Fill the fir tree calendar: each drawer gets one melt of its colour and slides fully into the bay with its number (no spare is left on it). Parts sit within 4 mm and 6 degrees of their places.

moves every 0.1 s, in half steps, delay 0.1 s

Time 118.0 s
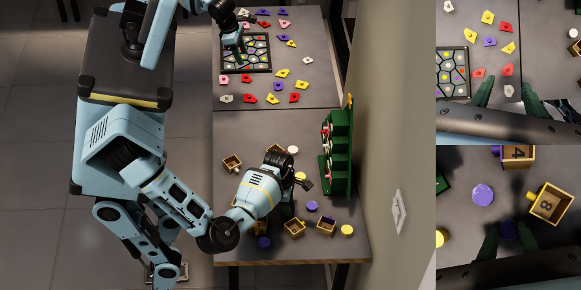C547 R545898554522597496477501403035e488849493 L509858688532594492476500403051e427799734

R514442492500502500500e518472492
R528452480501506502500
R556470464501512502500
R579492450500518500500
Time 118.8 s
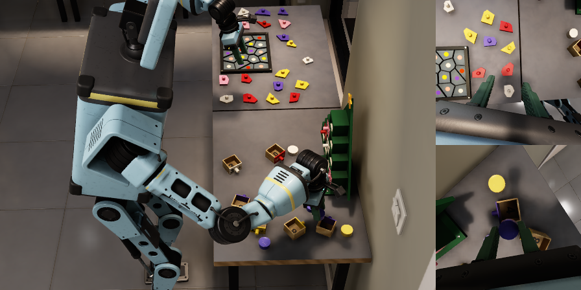C547 R569888539520598492460501408035e497839496 L509858688532594492476500403051e427799734

R524500484499506498500
hold
hold
R500500500
R500504500
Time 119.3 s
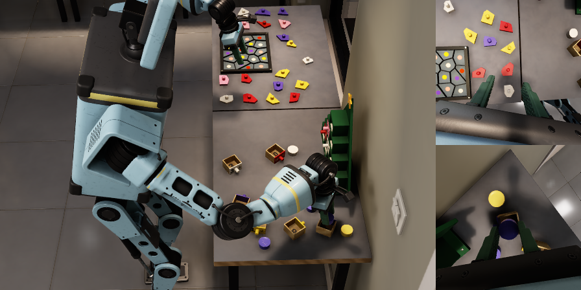C547 R572888537521597492458501409035e497838496 L509858688532594492476500403051e427799734

R503514501
R503526501
R501530502
R500526500
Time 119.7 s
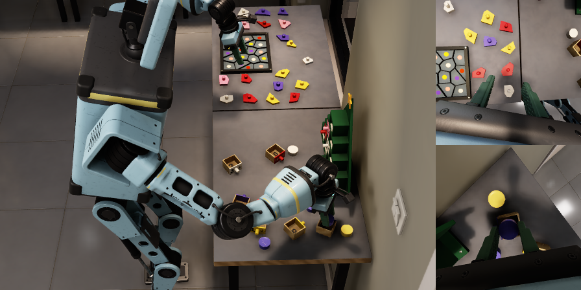C547 R573891537521598492458501409035e497839498 L509858688532594492476500403051e427799734

R500516500
hold
hold
R500500500500500500510
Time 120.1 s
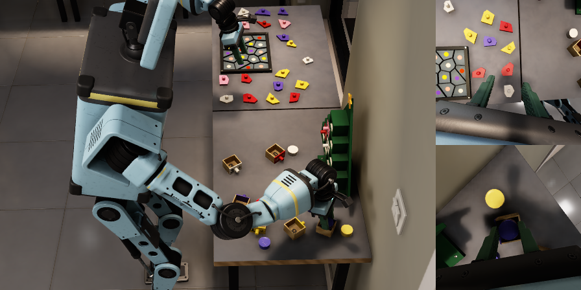C547 R573894537521597492458501409035e497840498 L509858688532594492476500403051e427799734

hold
hold
hold
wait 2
R500496500
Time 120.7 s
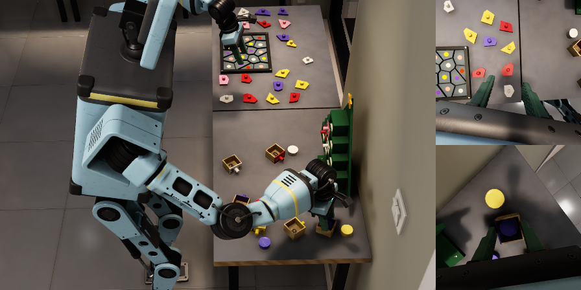C547 R573894537521597492458501409045e497840498 L509858688532594492476500403051e427799734

R500494500500500500517
hold
hold
hold
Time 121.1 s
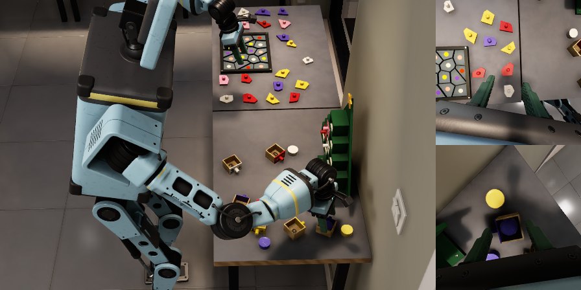C547 R573894537521597492458501409062e497840498 L509858688532594492476500403051e427799734

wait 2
R496512502
R493524503
hold
R498506501
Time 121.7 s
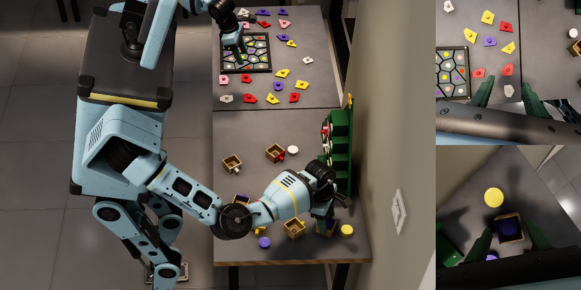C547 R572897537521598492458501409062e496841498 L509858688532594492476500403051e427799734

hold
R497502499500500500481
hold
hold
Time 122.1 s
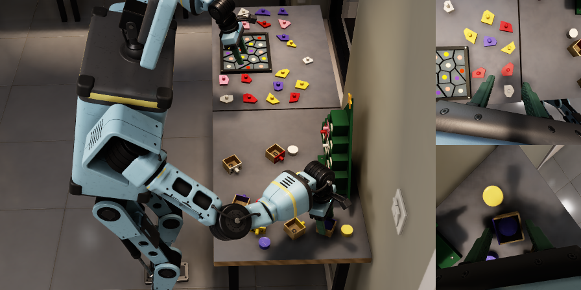C547 R572897537521597492458501409053e496842498 L509858688532594492476500403051e427799734

hold
hold
hold
R502476499e507486491
R503452501
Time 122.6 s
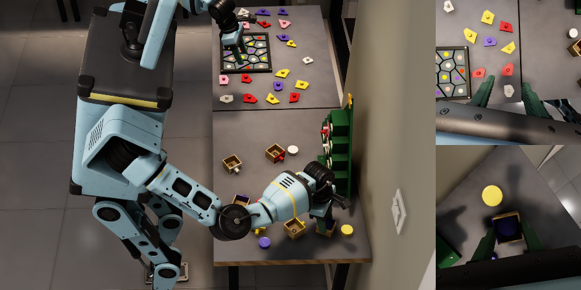C547 R572895537521597492458501409047e496841497 L509858688532594492476500403051e427799734

R499440503500498500500
R494444507500494500500
R488460514500486500500
R483480522500478500500
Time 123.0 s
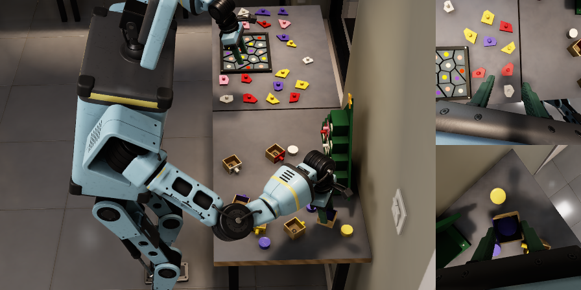C547 R570884539522597493463501407047e498837495 L509858688532594492476500403051e427799734

R476496532500472500500
R472502538500466500500
R469502541501462502500
R467502542501462502500
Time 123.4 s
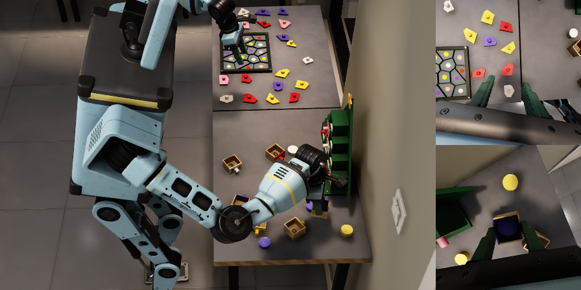C547 R565883546523597498487501401047e496838494 L509858688532594492476500403051e427799734

R467502542500462500500
R467502542500462500500
R469502541500464500500e500498500
R467504542500464500500
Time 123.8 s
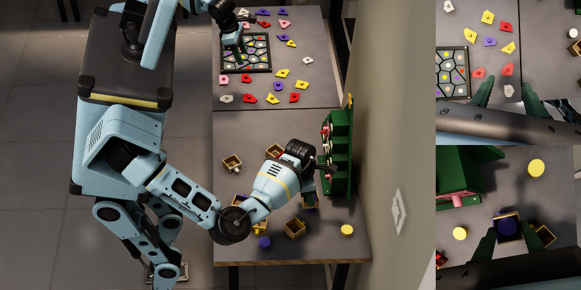C547 R557884556522597504515500401047e496839494 L509858688532594492476500403051e427799734

R469502541500462500500
R467502540501462502500
R470500538500466500500
R473504535500470500500
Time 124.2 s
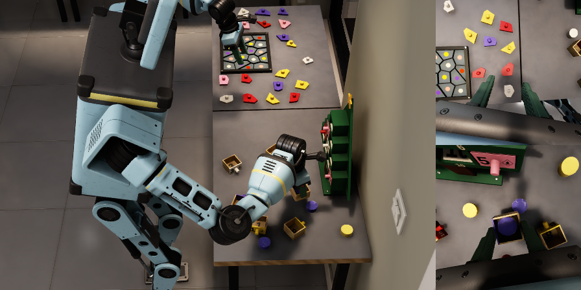C547 R550884564521597509542500409047e496839495 L509858688532594492476500403051e427799734

R480518526500478500500
R487534516500486500500
R494546507500492500500
R498548501
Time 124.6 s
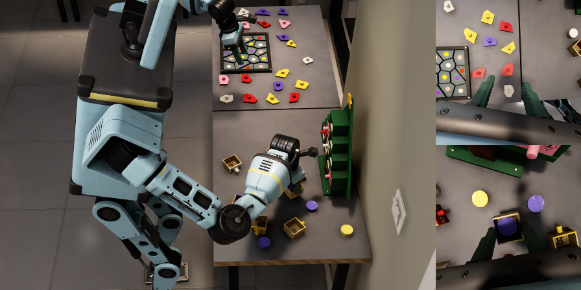C547 R547891568519597511553499415047e495842497 L509858688532594492476500403051e427799734

R499540498
R500524500
R500512500
R500504500500500500516
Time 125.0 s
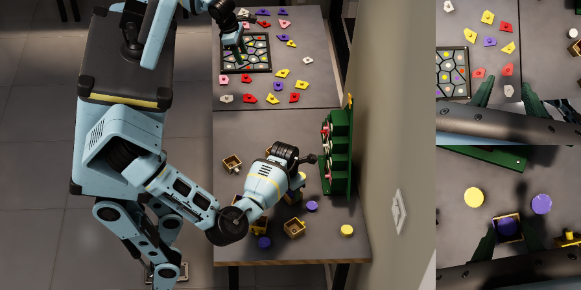C547 R547897568520597512553499415047e493844497 L509858688532594492476500403051e427799734

R500500500
hold
hold
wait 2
R500478500
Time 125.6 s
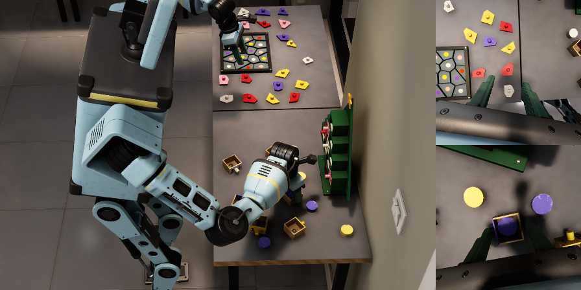C547 R547897568519597512553499415063e493844497 L509858688532594492476500403051e427799734

R500458500500502500467
R501460502502506499500
R499476503501512497500e506492498
R499490507502522495500e503500501
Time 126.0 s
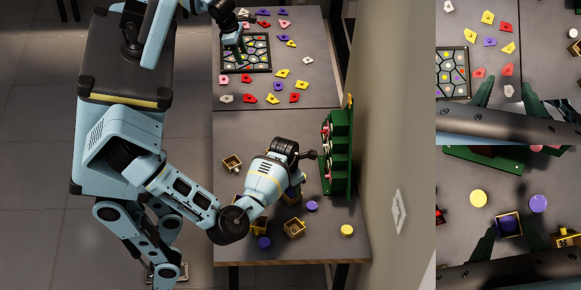C547 R547890569520597512550500413037e495842496 L509858688532594492476500403051e427799734

R498500510502528495500
R495506513503532492500
R498502512502536490500
R496504510501536493500
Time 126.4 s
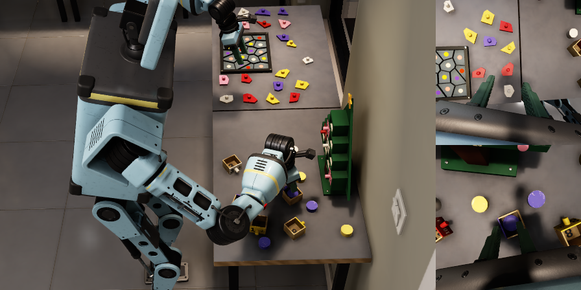C547 R546890571528596509530500405030e494845499 L509858688532594492476500403051e427799734

R496504510501534493500
R498504510501534491500
R497504508500536489500
R496504510500536489500
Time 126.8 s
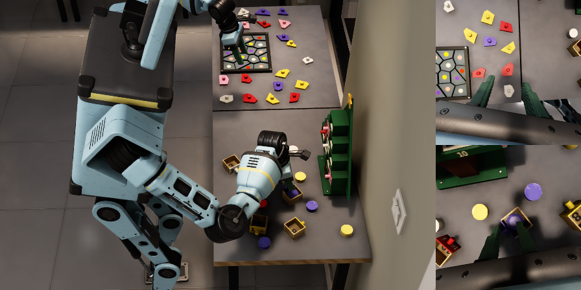C547 R546891573535594501503500400030e492849503 L509858688532594492476500403051e427799734

R495504509499534492500
R495504509499534492500
R495504509496534491500
R495504509496534491500
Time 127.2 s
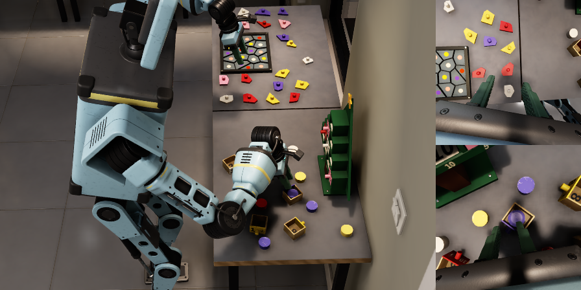C547 R545892575540591491477501403030e491852510 L509858688532594492476500403051e427799734

R493502509497534493500e499506535
R492502508497536493500e500504537
R495502509494536492500
R492506508494534492500
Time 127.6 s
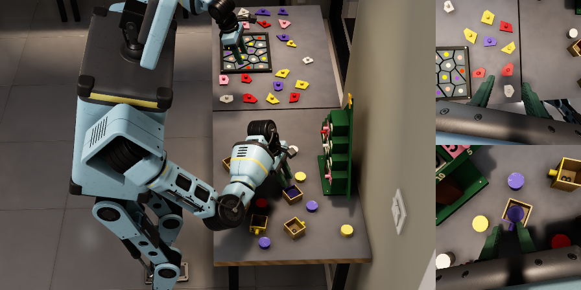C547 R544892577541588478452501412030e491854519 L509858688532594492476500403051e427799734

R492504508494534492500
R492504508495534493500
R491502510493534494500
R490502508493534494500
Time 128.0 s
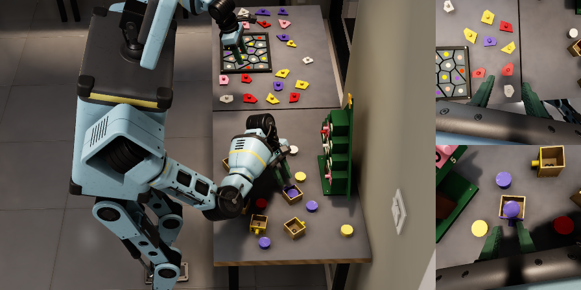C547 R542893578538585464431501428030e490855529 L509858688532594492476500403051e427799734

R492502508493532494500e509486537
R495502509496526495500e528468521
R498500505497518497500e536460509
R497500499497508499500
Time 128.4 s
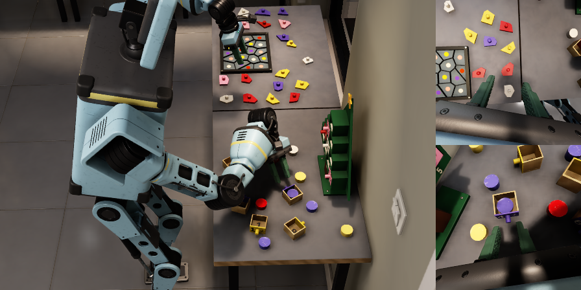C547 R540894580532582453416502445030e494850534 L509858688532594492476500403051e427799734

hold
hold
hold
R508516492
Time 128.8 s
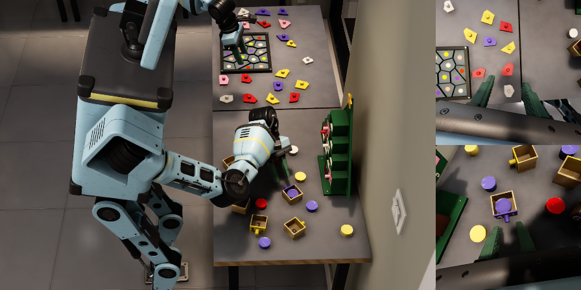C547 R540894580532582452415501447030e495849534 L509858688532594492476500403051e427799734

R515532483e500502489
R513536479e499502487
R511528485502500499500
R505516491
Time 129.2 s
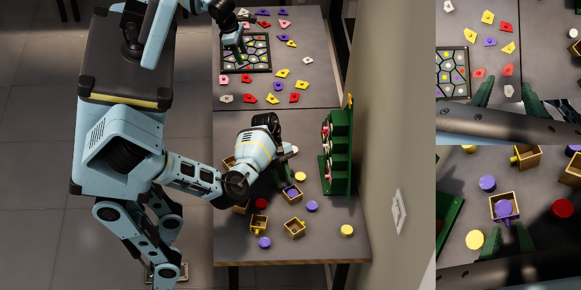C547 R543899577532582452415501447030e495850532 L509858688532594492476500403051e427799734

hold
hold
hold
R502500499500500500478
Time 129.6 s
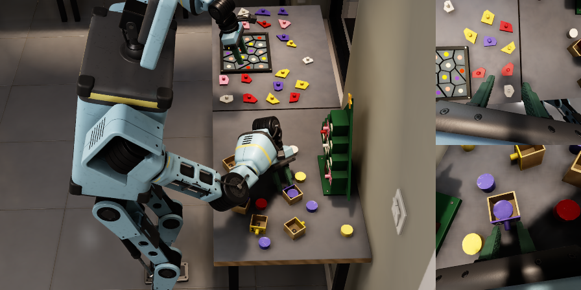C547 R543901576532582452415502447030e494850531 L509858688532594492476500403051e427799734

hold
R500500500
hold
hold
R500500500500500500497
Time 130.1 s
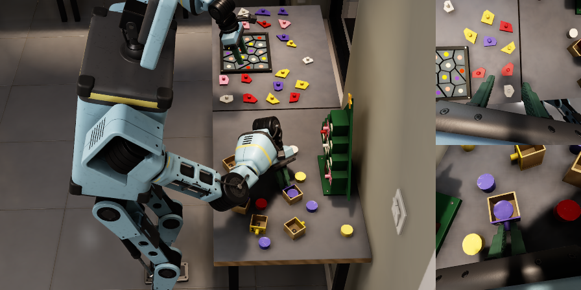C547 R543901576532582452415502447010e494850531 L509858688532594492476500403051e427799734

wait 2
R500478500
R500454500
R503436501500498500500
R503432503500494500500e534456484
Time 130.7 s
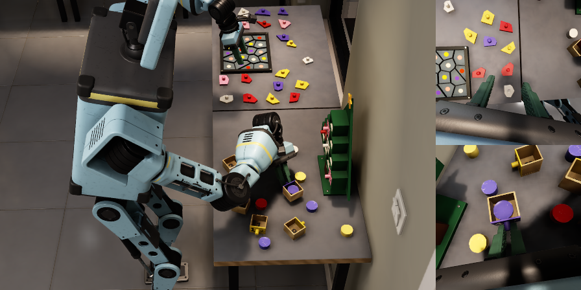C547 R543892576532582453416502446010e496848530 L509858688532594492476500403051e427799734

R506440504500486500500e539448479
R508456503498478501500e524464479
R509464505498470501500e515476479
R512460508500464500500
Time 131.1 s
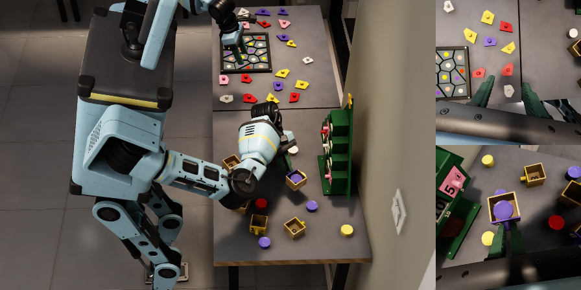C547 R545882577539582458426501433010e502840525 L509858688532594492476500403051e427799734

R515460509500462500500
R513460510500464500500
R512460508500464500500
R512458508500462500500
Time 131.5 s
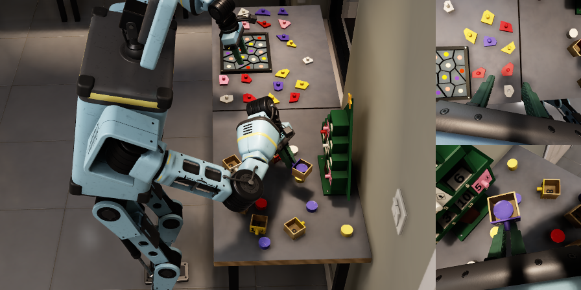C547 R547873579550581470447501415010e505834519 L509858688532594492476500403051e427799734

R511460511500462500500
R511460511500464500500e512468471
R511460511500464500500e512466471
R511458511500464500500
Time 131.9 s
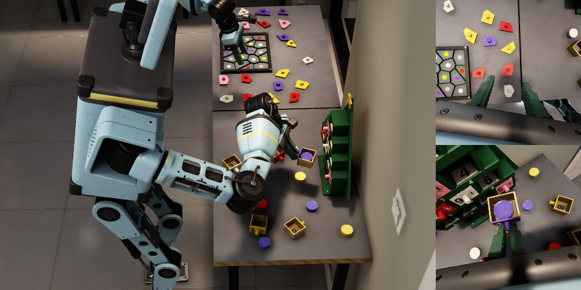C547 R549864581556581485474501404010e507828513 L509858688532594492476500403051e427799734

R510460509500464500500
R510462509500466500500
R516470506500472500500
R524480505500480500500
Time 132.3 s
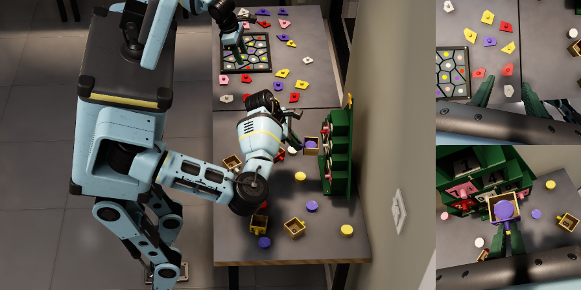C547 R552856583558581499498500400010e508823508 L509858688532594492476500403051e427799734

R532488504502490499500
R534494503502496499500
R520498502
R506500500
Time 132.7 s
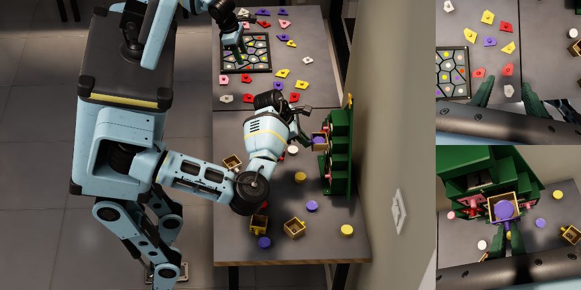C547 R558854584559581503503501400010e509821507 L509858688532594492476500403051e427799734

hold
hold
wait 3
R499502503
hold
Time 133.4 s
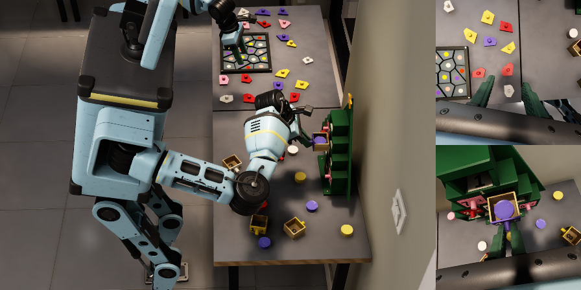C547 R558854584559581503503501400010e509821507 L509858688532594492476500403051e427799734

R500500500
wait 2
R506500500498498501500
R514500498
R517500499e503490503
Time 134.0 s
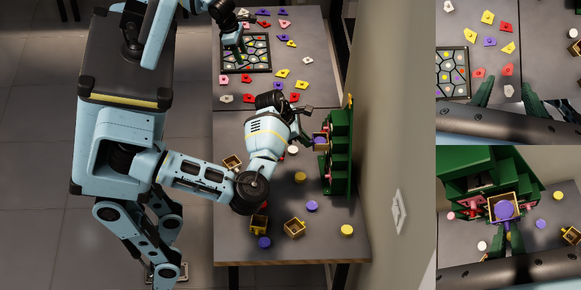C547 R559854583558581502504500400010e509821508 L509858688532594492476500403051e427799734

R520500500
R528500499
R537500500
R539500501
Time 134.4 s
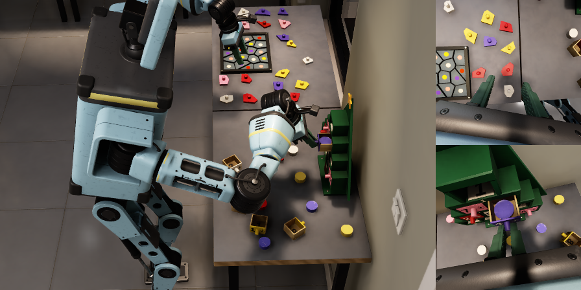C547 R564854583558581502504500400010e509820509 L509858688532594492476500403051e427799734

R539500501
R530500500
R520500500
hold
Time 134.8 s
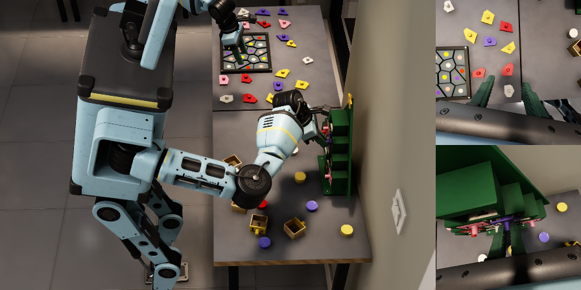C547 R572854584558581502504500400010e510819511 L509858688532594492476500403051e427799734

R502498499500500500514
hold
R502500499
hold
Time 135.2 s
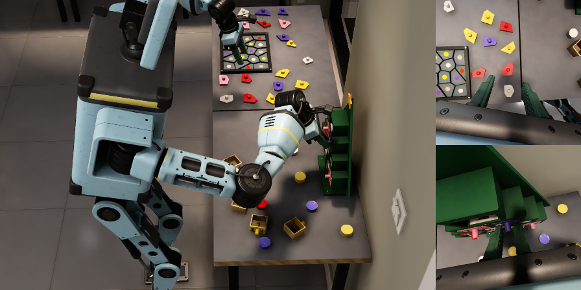C547 R572854584558581502504500400024e510819511 L509858688532594492476500403051e427799734

hold
hold
R479492502
R460490503500500500527
R456502514500494504500e498500496
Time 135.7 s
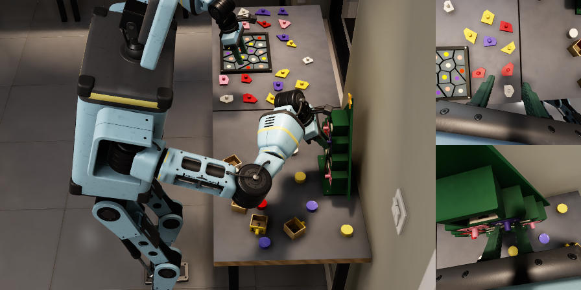C547 R569853584558581502504500400024e510819510 L509858688532594492476500403051e427799734

R462524529500488511500e499504509
R471546549498480516500
R475568560497476519500
R476574566498474520500
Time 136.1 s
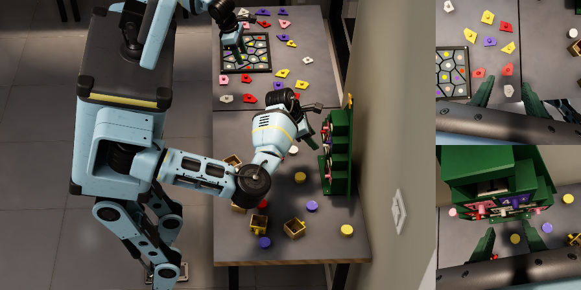C547 R562860591550586507515499401051e510822516 L509858688532594492476500403051e427799734

R475574565496472521500
R475574565493470520500
R474574563493472520500
R474572563493472520500
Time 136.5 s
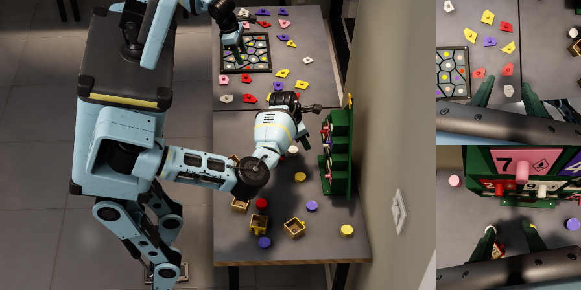C547 R557877606534593512536499407051e508827529 L509858688532594492476500403051e427799734

R477568559492474518500
R482554544495480513500e489506561
R486536530497486508500
R493516514497494503500
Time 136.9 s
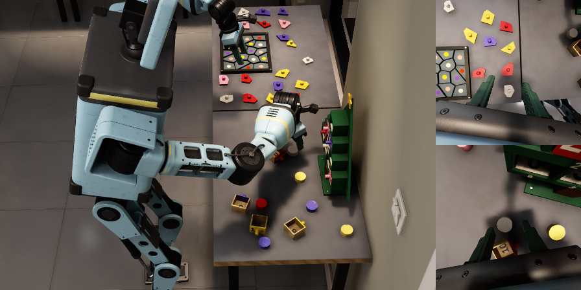C547 R552890617520597512551500414051e505829543 L509858688532594492476500403051e427799734

R498504505
R500500500500500500500
hold
R500502500
R502518499
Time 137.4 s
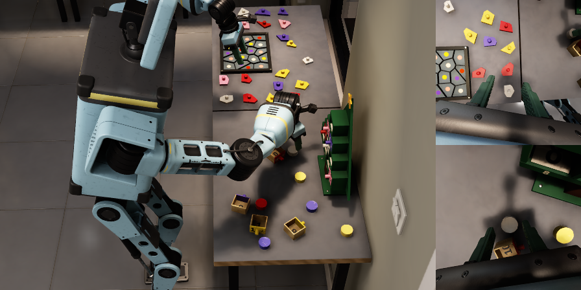C547 R552892618519597511553499415051e505830544 L509858688532594492476500403051e427799734

R502534499
R500540500
R502532499
R499518498
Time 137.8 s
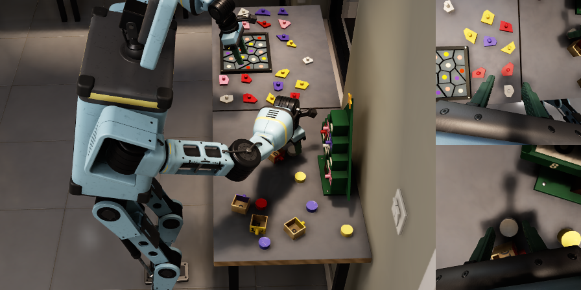C547 R552898618519597511553499415051e503833546 L509858688532594492476500403051e427799734

hold
R500500500
hold
R500500500500500500483
R500500500
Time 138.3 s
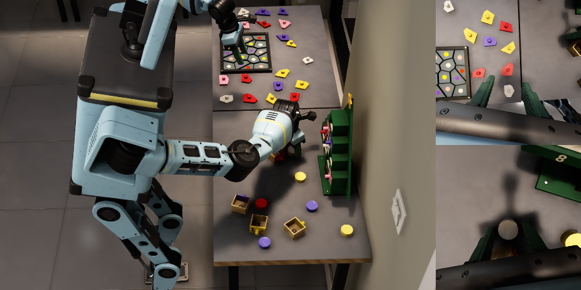C547 R552900618519597511553499415051e503833546 L509858688532594492476500403051e427799734

hold
hold
hold
hold
R500476500
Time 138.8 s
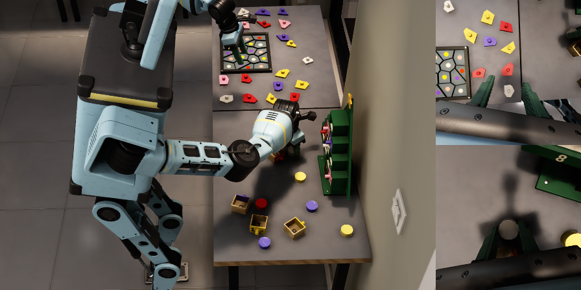C547 R552900618519597511553499415035e503833546 L509858688532594492476500403051e427799734

R498450501500498500500
R488440498500494500500
R473450492500490500500
R453470485500480500500e512494452
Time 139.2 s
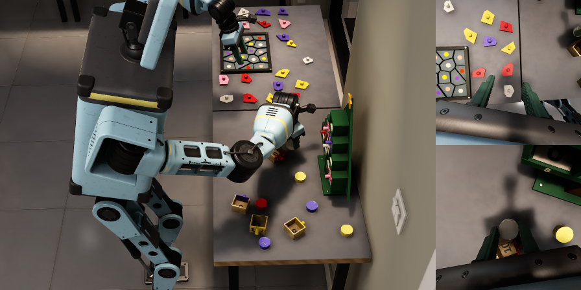C547 R549889617519597512557499417035e506830540 L509858688532594492476500403051e427799734

R432490478500470500500e509504442
R418500475501466502500e503512440
R414502475501464502500e499514444
R414502475500462500500e496510450
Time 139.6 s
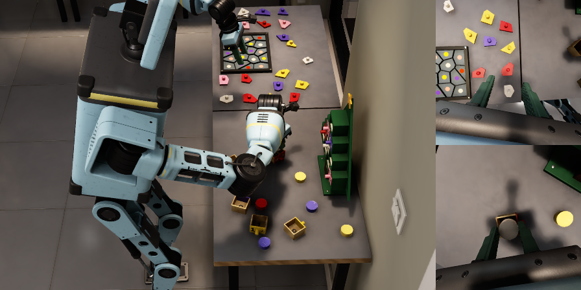C547 R532888612516597517575499434035e507832528 L509858688532594492476500403051e427799734

R414502475498462501500e497508456
R412502476499464503500e497508460
R413502473501464502500e495508463
R416502474500464500500e494504466
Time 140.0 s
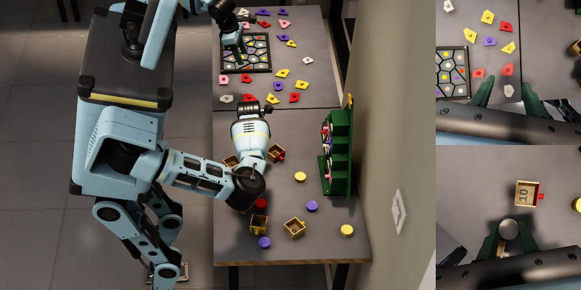C547 R513888606511597520590499457035e506833518 L509858688532594492476500403051e427799734

R418502475498466501500
R436500481499472503500
R455502486501482502500
R478502494500490500500
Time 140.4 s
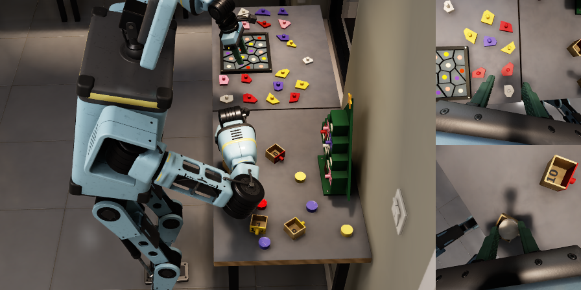C547 R499888602506598521597499476035e504834513 L509858688532594492476500403051e427799734

hold
hold
hold
hold
R502512499
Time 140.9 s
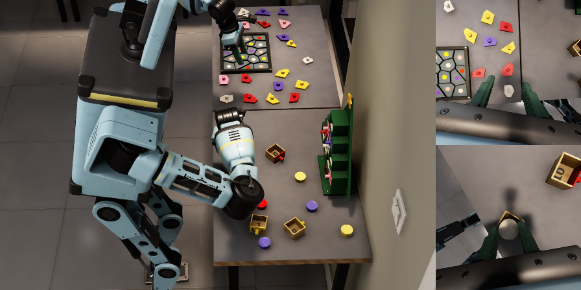C547 R498889602506598521598499478035e504834513 L509858688532594492476500403051e427799734

R504526500501502502500
R503532501
R502526499500500500500
R500514500
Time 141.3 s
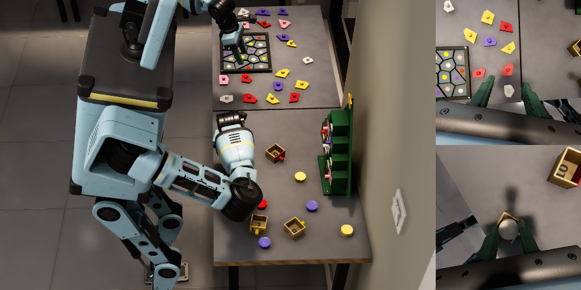C547 R499894602505598521597500477035e503837513 L509858688532594492476500403051e427799734

R500504500
hold
R500500500500500500510
hold
